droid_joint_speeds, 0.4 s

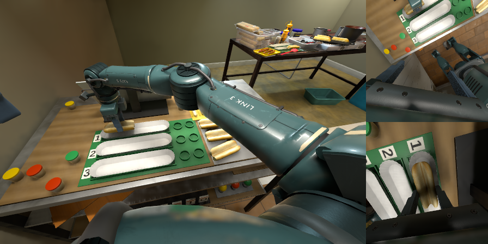R joints 89 -8 -101 37 -81 83 -32, 578 32 71, 0 -1 -100, 97 -23 0, 43. L joints 125 38 -82 104 -54 109 21, 350 140 374, 0 -1 -100, -80 -60 1, 110. Torso joints 405. Base. Head -24 44. Camera 104 -33 477, 66 -29 -70, -41 -91 0

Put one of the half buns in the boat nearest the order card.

[-0.07, -0.01, -0.03, -0.02, -0.03, -0.07, -0.01, 0.62, 0.00, 0.00, 0.00, 0.00, 0.00, 0.00, 0.00, 0.00, 0.000, 0.000, 0.000, 0.000, 0.00, 0.00]
